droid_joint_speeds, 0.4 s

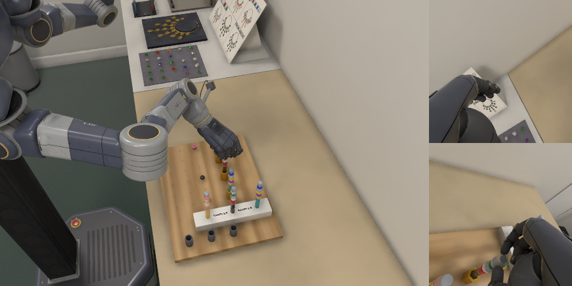R joints 21 88 -108 84 52 -84 115, 572 -139 147, 5 1 -100, 73 -68 3, 10, tips 18 29 106, 18 65 108, 7 44 69, -10 41 60, -22 40 56. L joints 48 76 -28 93 52 -115 13, 505 339 416, 0 0 -100, -100 0 0, 96, tips 15 12 123, 21 -106 124, 4 -106 125, -13 -107 122, -28 -104 102. Torso joints 628. Base. Camera 390 -814 974, 15 65 -74, 97 -23 -1

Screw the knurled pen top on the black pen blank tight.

[0.65, 0.18, -0.22, 0.31, 0.04, 1.63, -1.74, 0.90, 0.000, 0.000, 0.000, 0.000, 0.000, 0.000, 0.000, -0.001, 0.010, 0.000, 0.000, 0.002, 0.001, -0.002, 0.004, 0.00, -0.02, -0.01, 0.01, -0.01, 0.01, 0.00, 0.00, 0.000, 0.000, 0.000, 0.000, 0.000, 0.000, 0.000, 0.000, 0.000, 0.000, 0.000, 0.000, 0.000, 0.000, 0.000, 0.006, 0.000, 0.000, 0.000]
